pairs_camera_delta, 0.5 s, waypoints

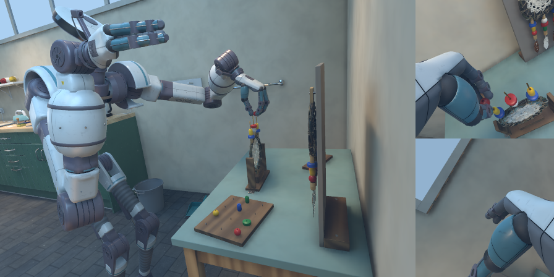R -109 -231 557, 98 -19 10, 16 32 -94, 119, tips 21 -14 152, 30 130 154, 6 130 155. L 205 -117 1106, 13 96 25, -90 1 44, 10, tips 22 -43 153, 34 -72 155, 9 -74 155. Base. Camera 501, -13 -96 -25

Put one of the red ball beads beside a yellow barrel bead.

R: thumb thumb_x=+0 thumb_y=+0 thumb_z=+0 index index_x=+0 index_y=+0 index_z=+0 middle middle_x=+0 middle_y=+0 middle_z=+0 | L: position x=+3 y=+9 z=+3 grip=-10 thumb thumb_x=-1 thumb_y=-10 thumb_z=-3 index index_x=-1 index_y=+5 index_z=-2 middle middle_x=+0 middle_y=+6 middle_z=-3 | base forward=+0 left=+0 turn_left=+0.0
